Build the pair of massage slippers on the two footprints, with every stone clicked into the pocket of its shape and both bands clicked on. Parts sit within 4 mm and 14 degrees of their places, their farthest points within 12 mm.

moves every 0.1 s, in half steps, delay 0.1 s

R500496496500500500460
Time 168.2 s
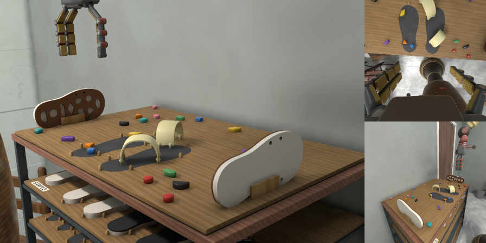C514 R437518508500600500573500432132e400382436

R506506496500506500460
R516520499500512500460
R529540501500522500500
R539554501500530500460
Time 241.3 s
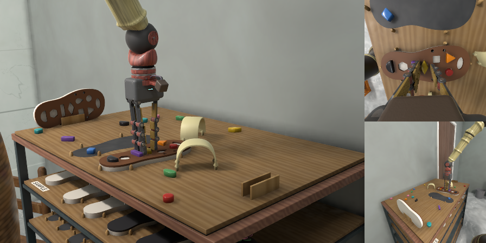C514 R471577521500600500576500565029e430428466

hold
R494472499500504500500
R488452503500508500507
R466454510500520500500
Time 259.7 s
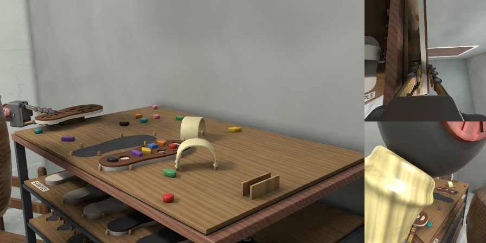C514 R379577616593500462500400500017e324483596

hold
R500496496
hold
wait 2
R478496509
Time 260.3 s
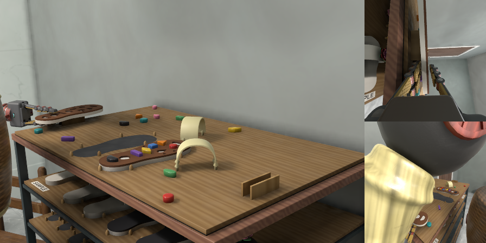C514 R379577616593500462500400500026e324483596

R454494522
R440490528504500506500
R443484526506500514500e473484491
R466474515513502524500
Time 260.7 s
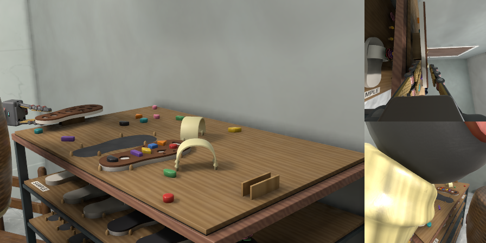C514 R371576620593502462501400499026e320483597

R489470504518504531500
R501468498521506535500
R500468496520506536500
R499468497518506536500
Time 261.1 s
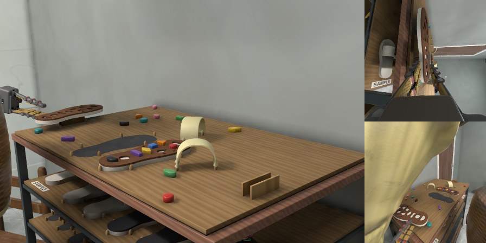C514 R367571622589524462521403488026e320467592

R501468498518506536500
R506470496518506536500
R512470494521506535540
R519476494521506535540
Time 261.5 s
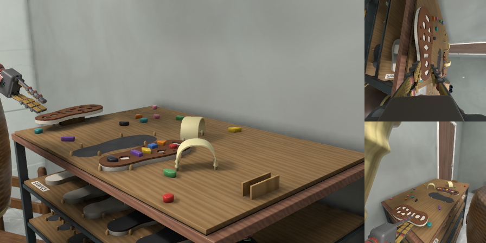C514 R367566622579550464544414475026e326447584

R523480493518506536540
R527486491518506536540
R527490491518504536540
R527494491519504534540
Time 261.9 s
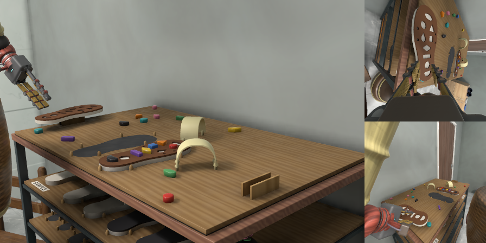C514 R372563620562573470562432462036e335432574

R527496491519506534540
R527498491521506535540
R529500492520504536540
R529502492518504536540
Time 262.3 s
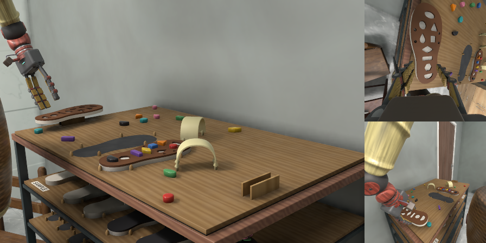C514 R377563619541589480575455452066e345422564

R529500492518504536500
R526500493519506534500
R525500490518506531500
R521498493515504525500
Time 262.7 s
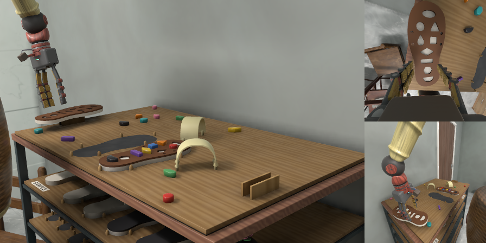C514 R383564618516598491581482445074e354417557

R518498495511502519500
R509498495507500512500
R504498495504500506500
R500498496501500503500
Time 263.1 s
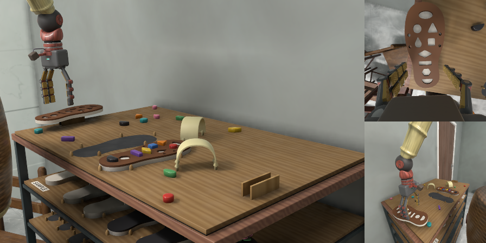C514 R386564617501600500582499442105e360415554

R499498497
hold
hold
R500512496500502500500
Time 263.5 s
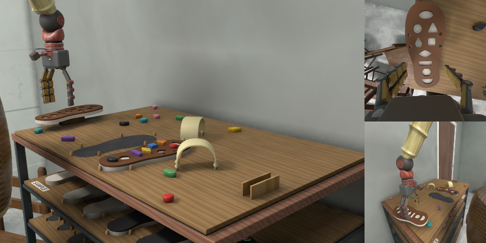C514 R386564617500600500582500442106e361415554

R500528496
R500538496500502500500
R501534498500502500476
R499528497
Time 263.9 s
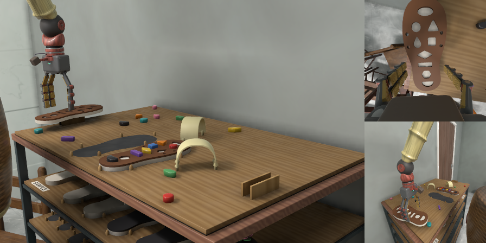C514 R386569617500600500581500441106e362418557

R499520497
R500510496
hold
hold
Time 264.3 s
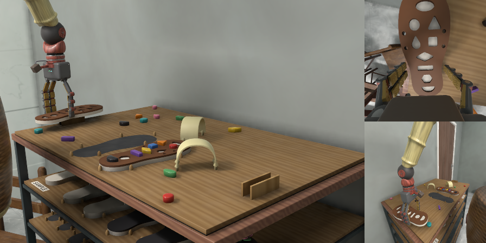C514 R386574617500600499581500441104e363421559

R499496497502500501480
hold
R501494498
R503474495
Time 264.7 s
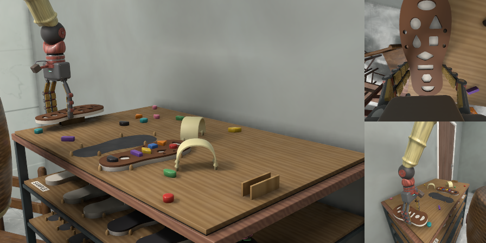C514 R386574617500600500581500441092e363421559

R510454485
R533458456501504498500
R554476422498508499500
R566492405500508500500
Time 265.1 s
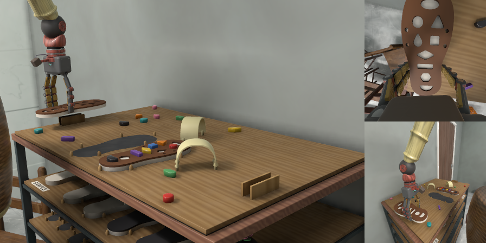C514 R389568614500600500580500440090e363417554

R569494404500508500500e526492455
R569498404498508499500e525494457
R566496405497510496500e525494459
R566496405497510496500e525494461
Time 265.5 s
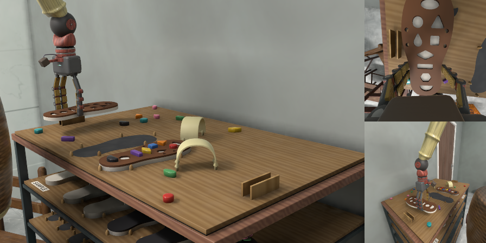C514 R403568594499600501577501436090e368414543

R567498404498508499500e529496463
R569500404498508499500e533500465
R570504405499508497500e534504467
R569508404499508497500e535508468
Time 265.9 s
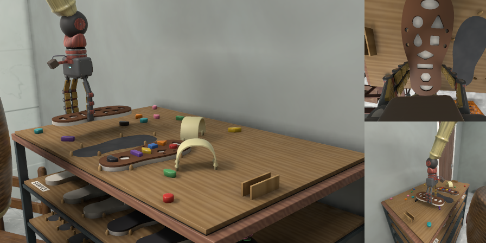C514 R416568576499600501572501431090e373412535

R566512405498508499500e537512469
R565514407498510499500e541516471
R562518412497510496500
R548520432
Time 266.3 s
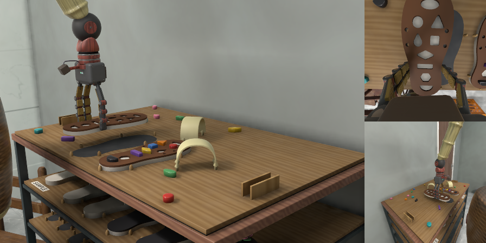C514 R430570557499600501568502427090e380414527

R532522453499504497500
R516518477498504499500
R506510492
hold
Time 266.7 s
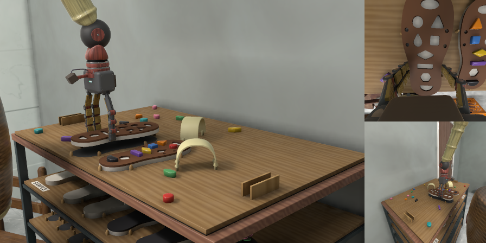C514 R437575546499600501565501424090e386418524

hold
hold
hold
hold
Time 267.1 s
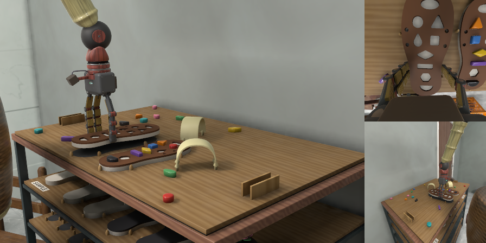C514 R438576546500600500565500424090e387418524

hold
R497496501
hold
R496498500
hold
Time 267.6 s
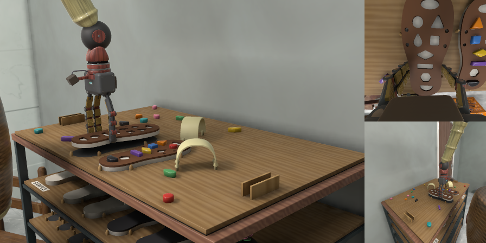C514 R437576547500600500565500424090e387418525

hold
hold
R497502496501492498500e513500506
R494508495503486499500e515502505
R494514495503488499500e515508505
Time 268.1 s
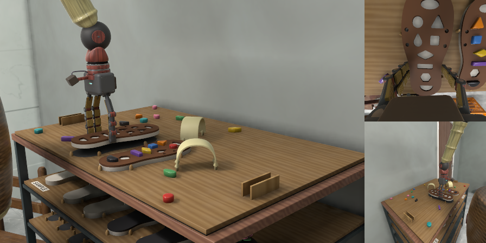C514 R437576546500600500566500425090e387418525

R494518495500492500500e511516505
R496518498
R498516499
R498508499
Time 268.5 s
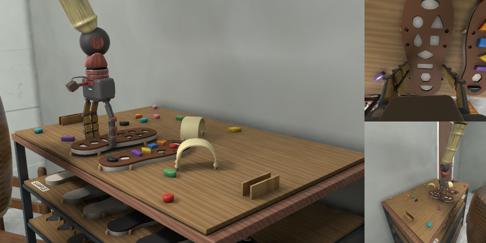C514 R436580546500600500571500430090e390420525

R498500499
R498498499
hold
R498498499500500500510
R498498499500500500507
hold
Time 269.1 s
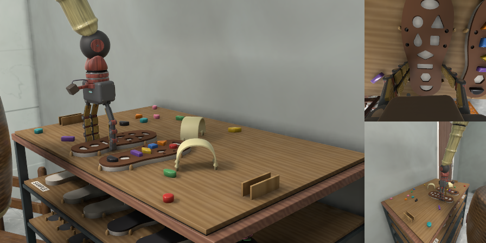C514 R436582546500600500571500430090e391421526

hold
hold
hold
hold
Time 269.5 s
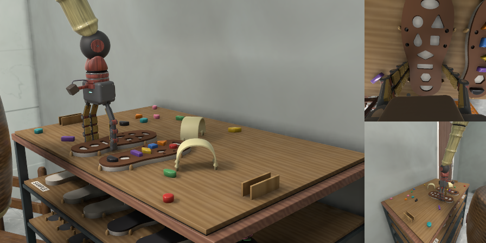C514 R436582546500600500571501430097e391421526

hold
R498474499
R494450504
R475438519501502498500
R449446537500504500500
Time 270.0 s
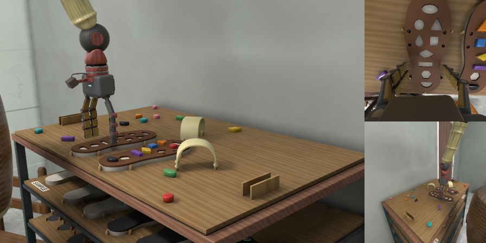C514 R436576546500600500571500430097e388418525

R427460554500506500500
R417472562499504502460
R411482564501504503460
R413484565501504503460
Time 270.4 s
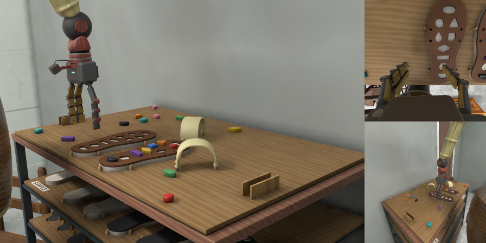C514 R421568557501600500569499427097e377411527

R411490564502506501500
R411492564
R411498564501504503500
R413502565501504503500
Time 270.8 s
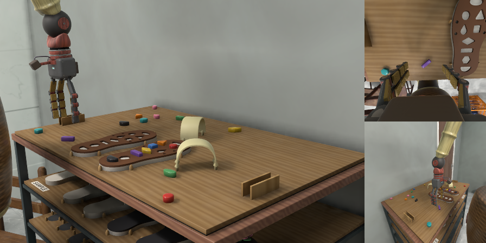C514 R406567569501600500566499425097e367408532

R412508566503506504500
R413512565503504504460
R417514562503504504460
R421516557502504501460
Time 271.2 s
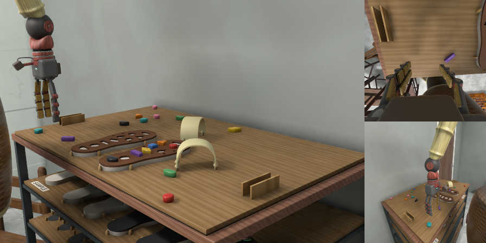C514 R386569584501600499564499423078e361408539

R435516546502504501466
R450514534
R471508519503502504500
R485502508
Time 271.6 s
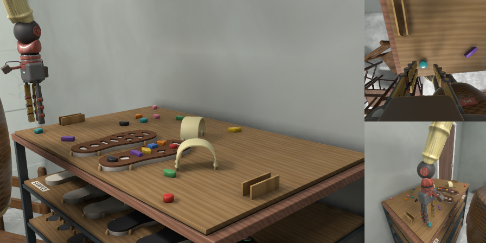C514 R374572593501600499562498422042e356411546

hold
hold
R501498498
hold
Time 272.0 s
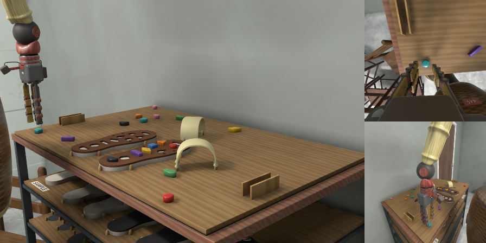C514 R373573594500600500562500421040e356412547

hold
hold
R502496496
hold
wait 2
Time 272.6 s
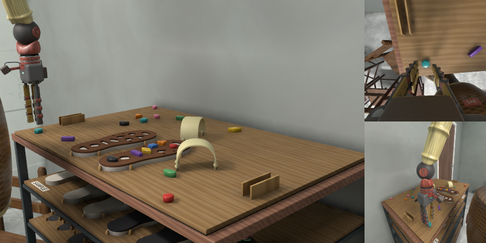C514 R373573594500600500562500421040e356412547

R502512496500494500500
R503526495500488500481
R501532494
R500526496
R499514497
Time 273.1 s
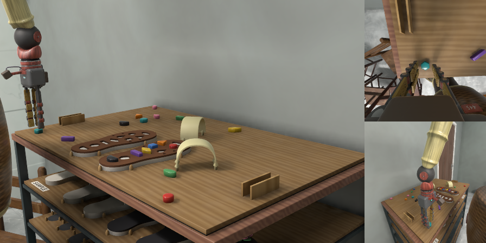C514 R373577594500600500566500425040e357415550

hold
hold
R500496496500500500489
hold
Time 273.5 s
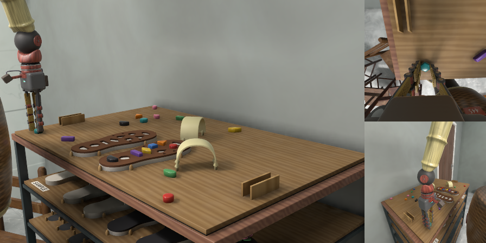C514 R373579594500600500566500425027e358416551

R501494498
R501474498502498501500
R505454494
R527446473500492500500
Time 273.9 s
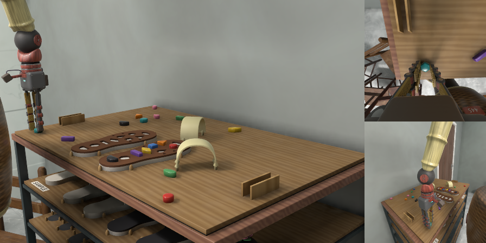C514 R373578594500600500566500425026e358415550

R550454451498484499500
R569466436500482500500
R578474431498482499500
R581482426498482499500
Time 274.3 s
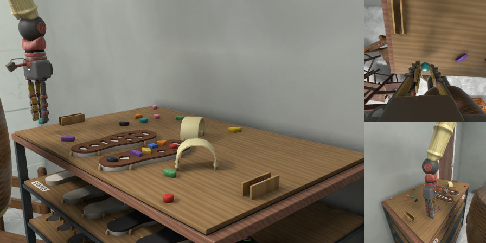C514 R382569586499600501572501431026e359408541

R581486426499480497500
R579490425499480497500
R579494425497480496500
R581498426496480498500
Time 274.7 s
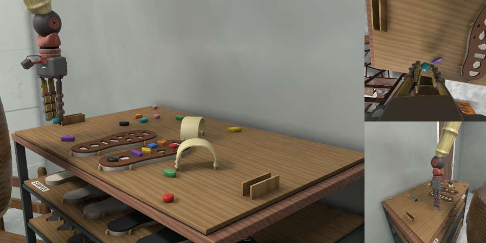C514 R398566571499600501581502441026e365406532

R581504426496480498500
R581508426499482497500
R579512425499482497500
R577514428499482497500
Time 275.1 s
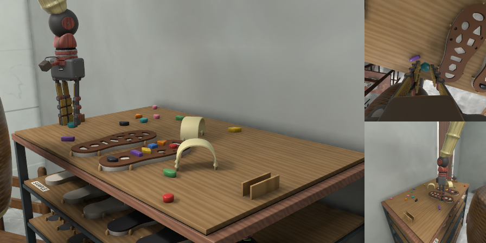C514 R414567557499600501588501453026e373407527

R571518432496482498500
R558520446496484498500
R542518460499488497500
R522512477499494497500
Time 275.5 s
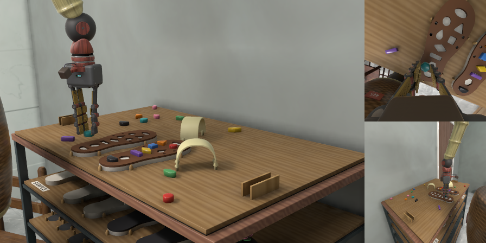C514 R429571544499600501593501464026e383410523

R508506488
R500502496
hold
hold
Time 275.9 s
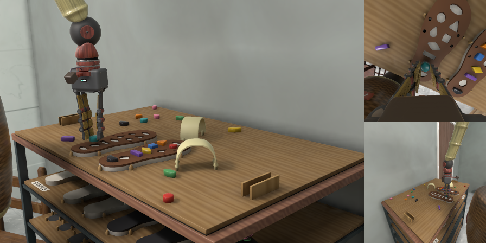C514 R432573541500600500594500467026e386412522

hold
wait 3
R496498500
hold
hold
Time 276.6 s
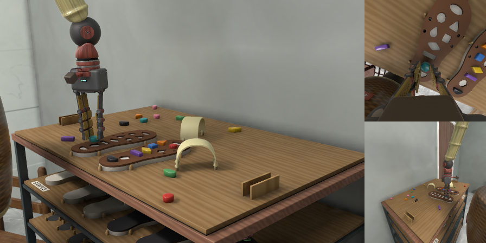C514 R432573541500600500594500467026e386412522

hold
R499502497
R497508496500498500500
R497512496
R498512499
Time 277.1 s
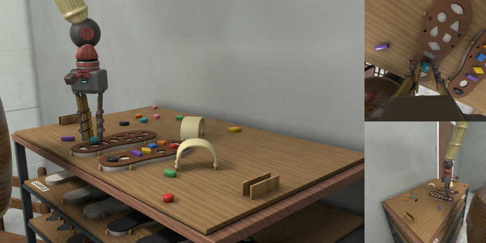C514 R431574541500600500594500467026e386413523

R498514499
R498516499
R498500499
R496486498
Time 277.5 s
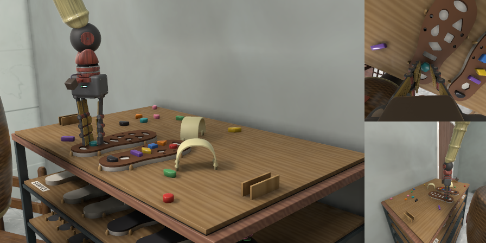C514 R432577541500600500595500468026e388415523

R498484499
hold
R498494499
hold
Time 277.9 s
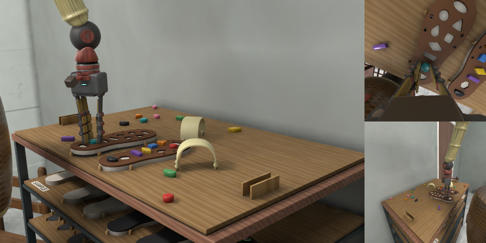C514 R431575541500600500595500467026e387413523

hold
hold
R498502499500500500510
R498508499500500500506
R498508499
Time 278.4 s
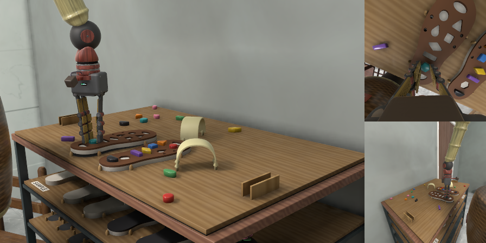C514 R432575541500600500595500467026e387414523

hold
hold
hold
hold
hold
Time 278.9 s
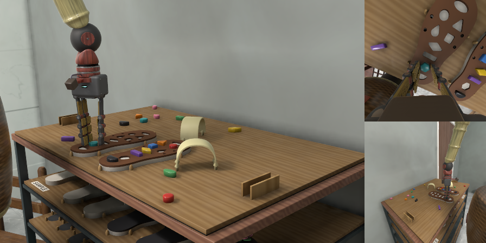C514 R431577541500600500595500467032e388414523

R500472504
R502452514500500500506
R510452552501496498500
R514474587500494500500
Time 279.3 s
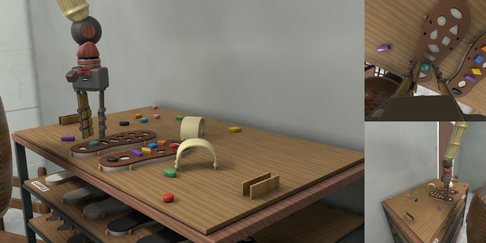C514 R432571543500600500595500468032e385412523

R522486611500492500500
R523490613500492500500
R523488613502492501500
R520486610502492501500
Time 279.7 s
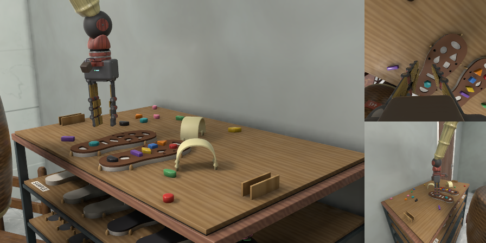C514 R437568565500600499596499473038e387413532

R522488611502490501500
R522492611503490499500
R524496612503492499500
R522498611503492499500
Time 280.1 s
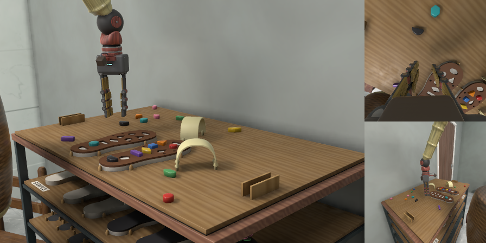C514 R442567588500600499598500479038e390417544

R523502609502492501500
R523504609502492501500
R523508609503492499500
R521510608503492499500
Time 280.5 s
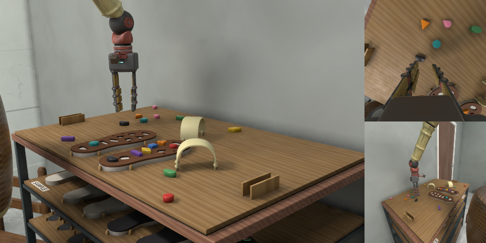C514 R447568611500600499599500485038e394424557

R521512604503492499500
R523512600503492499500
R518512582503494499500
R513510560503494499500
